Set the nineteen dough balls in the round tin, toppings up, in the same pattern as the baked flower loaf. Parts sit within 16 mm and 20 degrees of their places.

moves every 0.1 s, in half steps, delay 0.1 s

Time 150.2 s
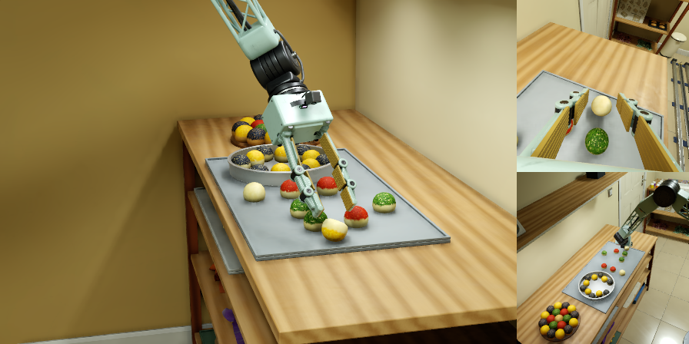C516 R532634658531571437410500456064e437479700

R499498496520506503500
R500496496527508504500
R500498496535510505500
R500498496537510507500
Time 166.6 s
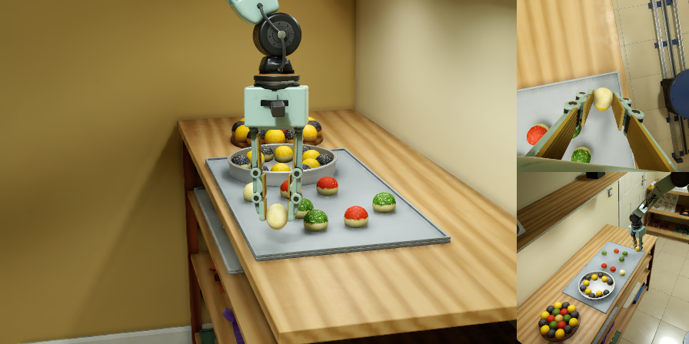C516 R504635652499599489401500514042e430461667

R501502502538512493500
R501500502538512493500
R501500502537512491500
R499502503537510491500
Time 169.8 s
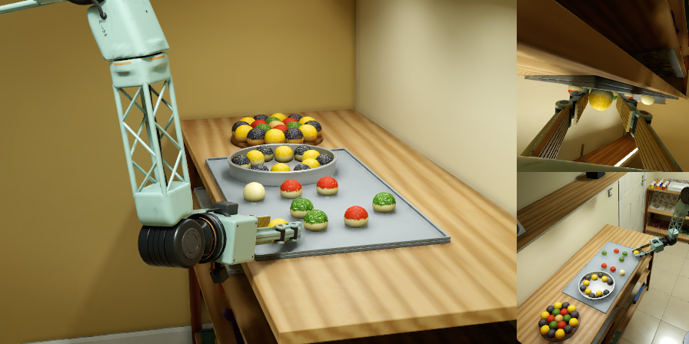C516 R504647658555522581417500556064e434514602

hold
hold
hold
hold
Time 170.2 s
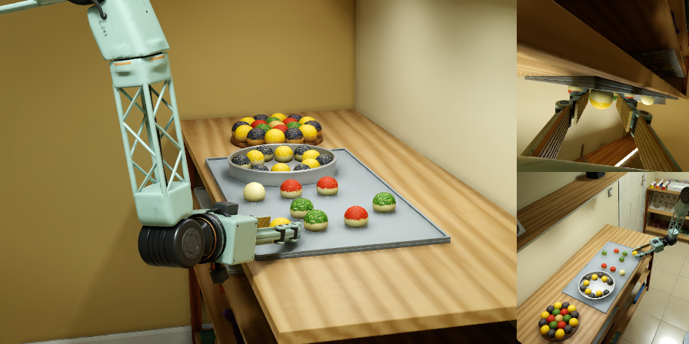C516 R504648658555522581417500556064e434514602

hold
hold
hold
R500482500
R500460500
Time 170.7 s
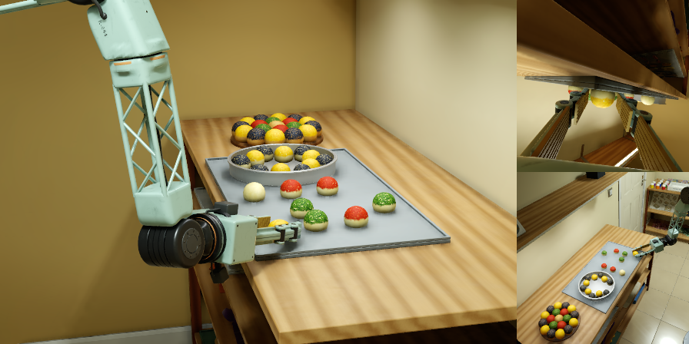C516 R504648658555522581417500556064e434514602

R500442500498500501500
R502438499494496500500
R500458500483488500500
R500482500473482502500
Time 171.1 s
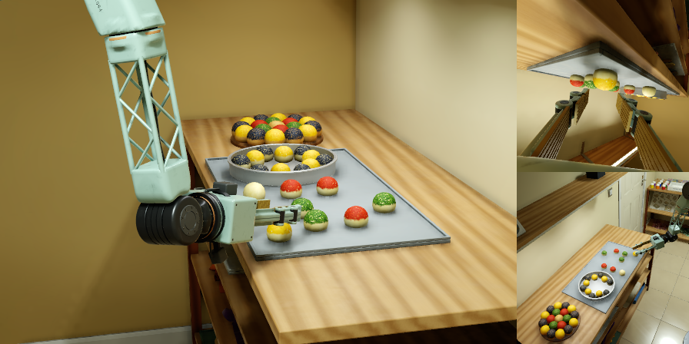C516 R504637658554524580417501556064e431502603

R501496502469478504500
R501498502469478504500
R500498500467480503500
R501498502467480503500
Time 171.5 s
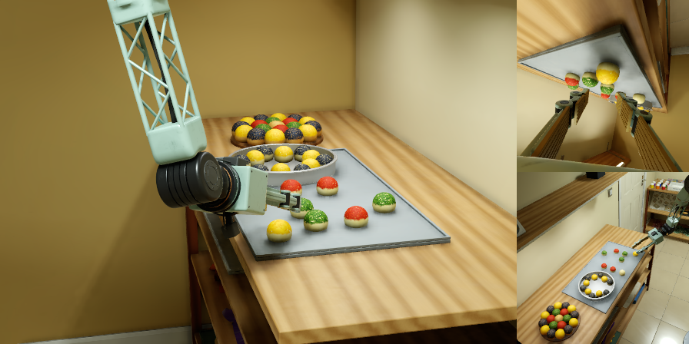C516 R504634658542542580410510542064e429489608

R501496502465480503500
R501500502465480505500
R501496504467480505500
R501498502467480503500
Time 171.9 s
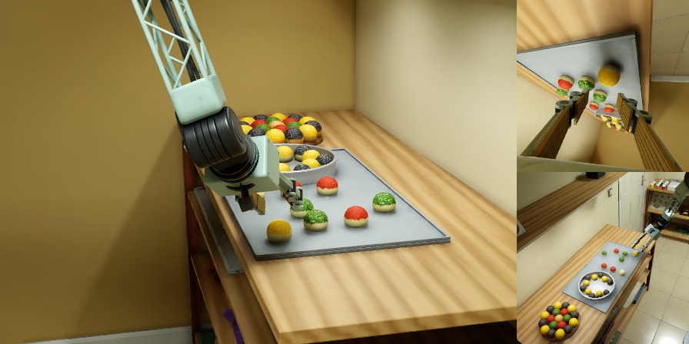C516 R504634658530561573405517524064e428478617

R501498502465480503500
R501498502465480503500
R503498503465480503500
R501500504465480503500
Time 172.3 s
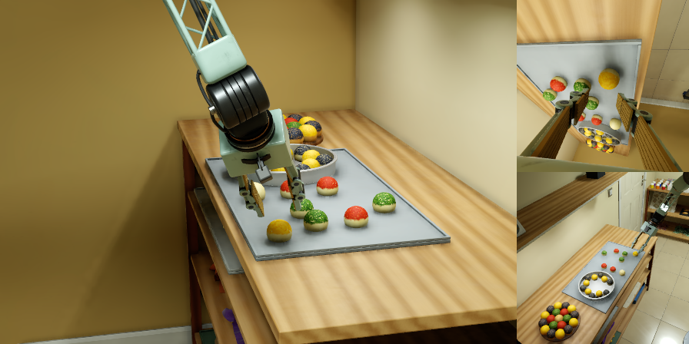C516 R505634658518578560402519505064e427469628

R501500504465480503500
R501500504465480505500
R501500504465480503500
R500500504465480503500
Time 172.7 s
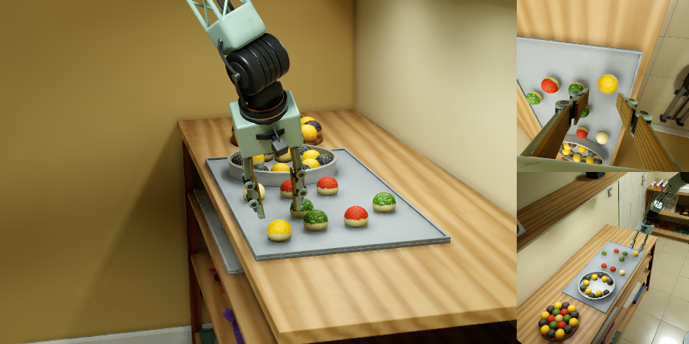C516 R505634658510589544402517488064e427464640

R500500504465480503500
R501502502465480503500
R499502503467482503500
R501502502469484504500
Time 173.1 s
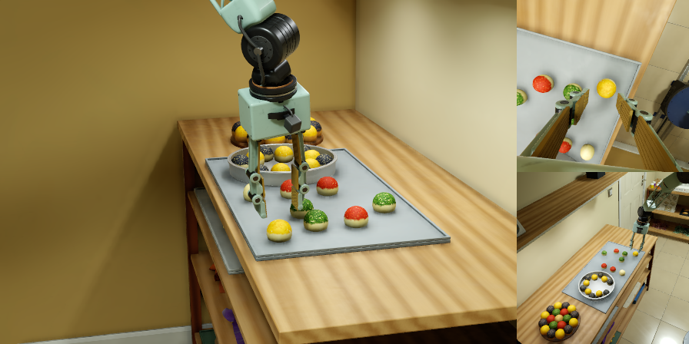C516 R506633659503598520406509468064e428460653

R499504503474486504500
R499504503479490502500
hold
R498500501496498501500
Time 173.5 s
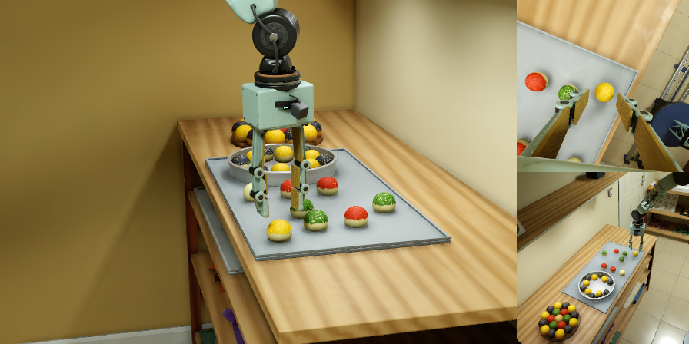C516 R506634659500600502410501457064e429460663

hold
hold
hold
hold
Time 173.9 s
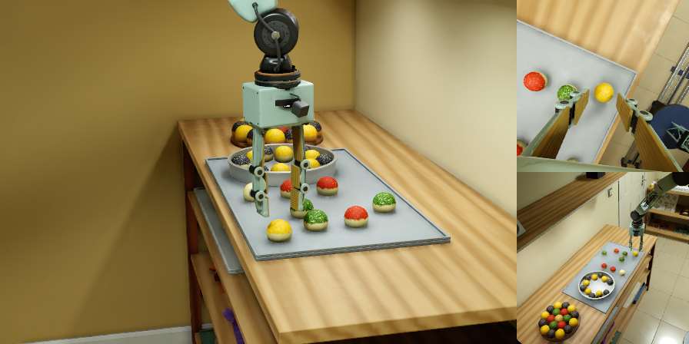C516 R506634659500600500410500456064e429460664

R498502501
hold
hold
hold
R497524499
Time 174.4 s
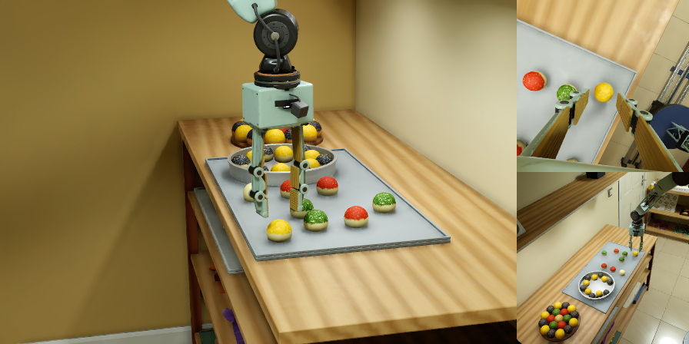C516 R506634659500600500410500456064e429460664

R497550497
R499558498
R500546500
R500528500499500498500
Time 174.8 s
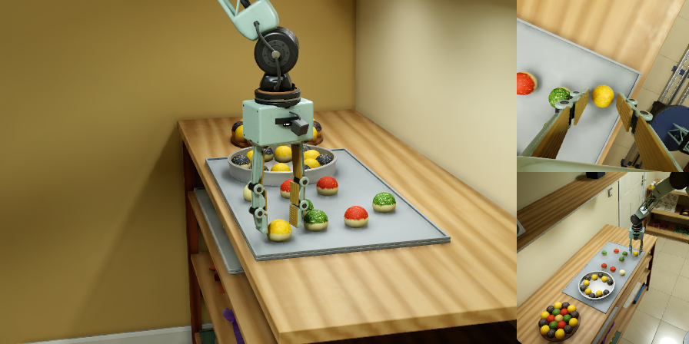C516 R505643659499600500410499456064e432466664

R500518500499500498481
R500508500
hold
R500502500
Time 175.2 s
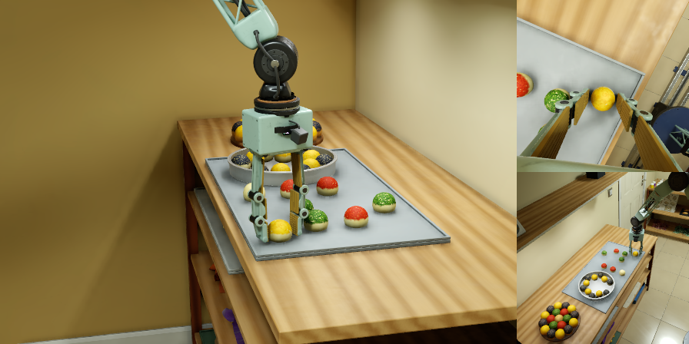C516 R505647659500600500410500456060e434469664

hold
hold
hold
hold
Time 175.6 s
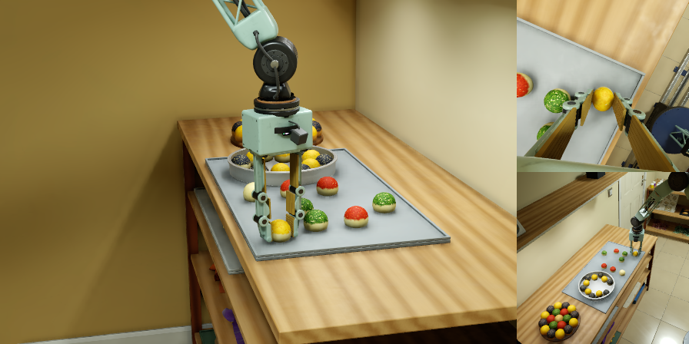C516 R505647659500600500410500456045e434469664

R500482500
R499460503
R497438510
R496434523
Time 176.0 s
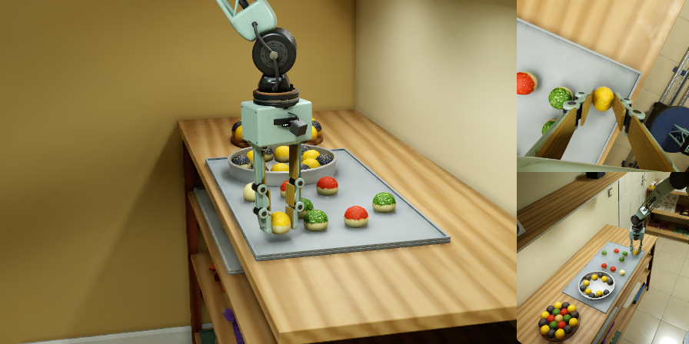C516 R505641659500600500410500456045e432465664

R495448558
R490470593
R488486608
R486490609
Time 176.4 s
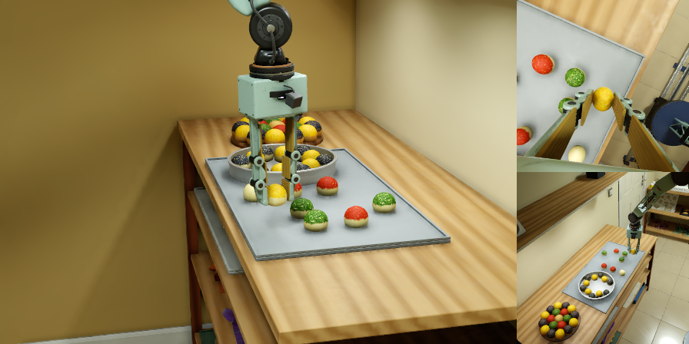C516 R503632674501600500410500456045e427457672

R488490608
R488492610
R486494609
R486494609
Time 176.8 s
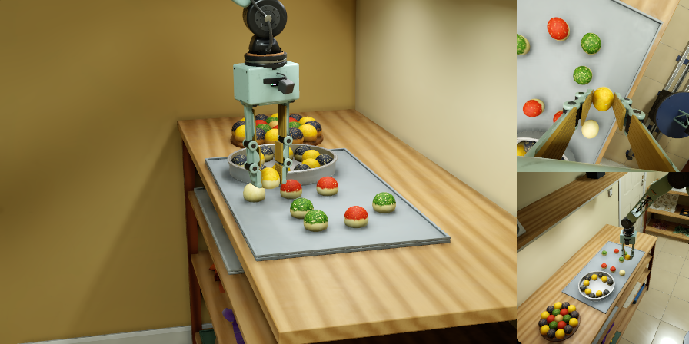C516 R501630698500600499410500457045e425455688

R488496610
R488496610
R488498610
R488498610
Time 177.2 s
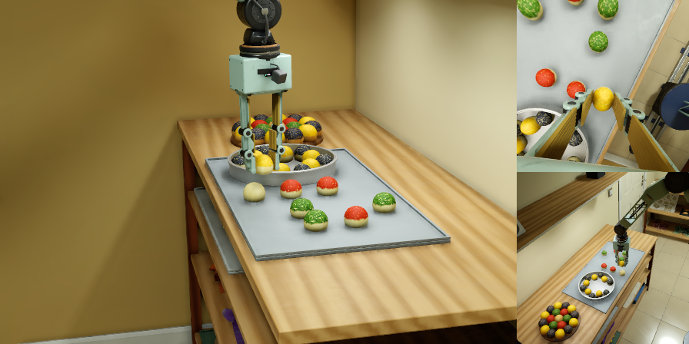C516 R498629723500600499410500456045e423455703

R486500609
R486500609
R488500610
R488504608
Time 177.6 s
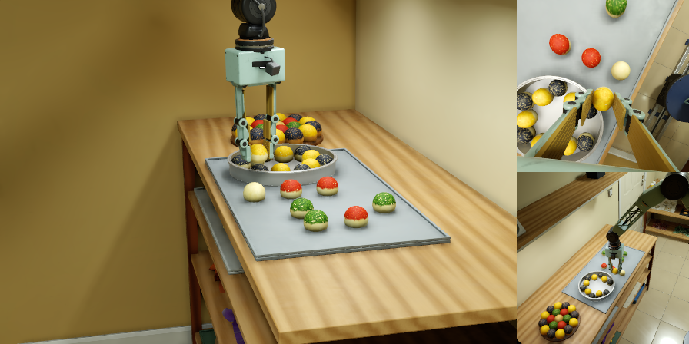C516 R495629747500600499410500457045e420457719

R488508604
R489508595
R492508577
R493510552
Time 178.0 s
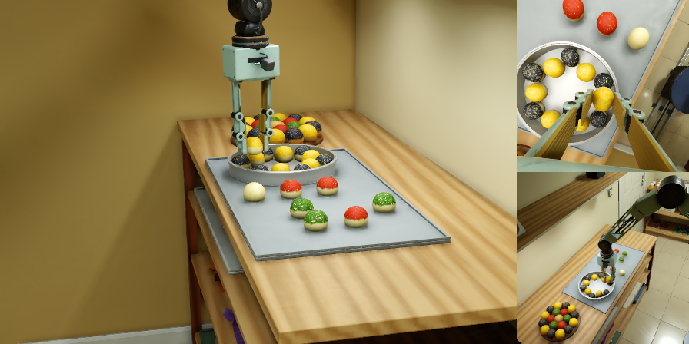C516 R492630769500600499410499457045e417462733

R498508527
hold
hold
hold
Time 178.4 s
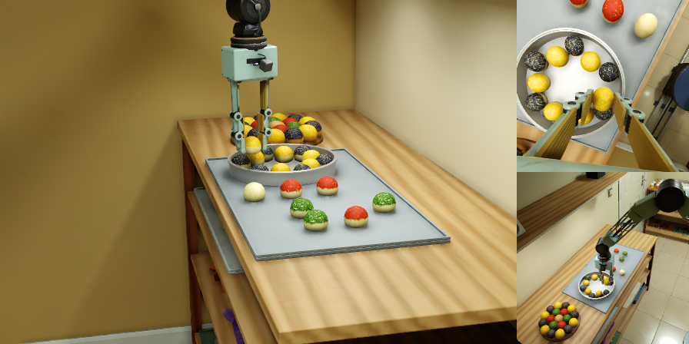C516 R491631774500600499410500456045e416464737

hold
hold
R500526500
R499552498
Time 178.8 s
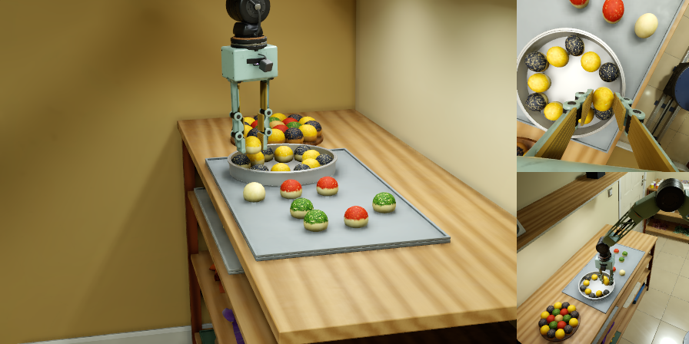C516 R492632774500600500410500456045e417464737

R500564500
R500556500
R500536500
R499522498500500500507
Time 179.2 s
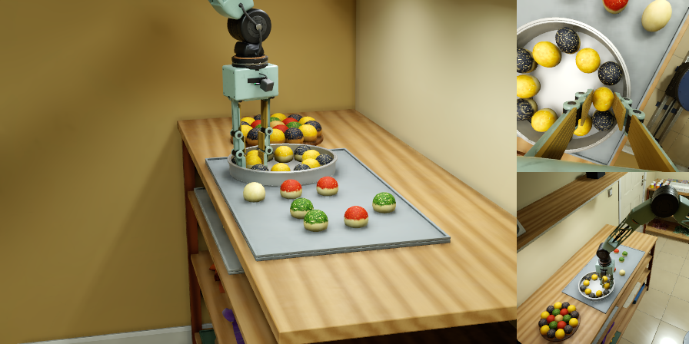C516 R491644774499600500410499456045e421472738

R500506500
hold
hold
hold
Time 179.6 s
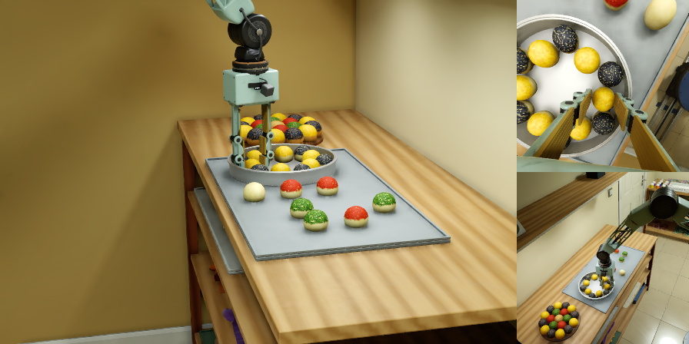C516 R492646774499600500410499456052e421474739

hold
R500482500
R499462498
R502444488
R507442475500500500511
